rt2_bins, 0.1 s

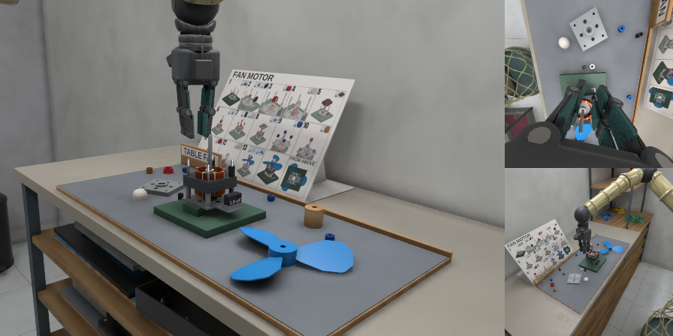R 746 -97 174, 0 0 -100, 84 -54 0, 21. Camera 52 -647 326, 83 50 -26, 52 -85 3

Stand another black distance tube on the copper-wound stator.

0 128 138 114 128 128 139 207
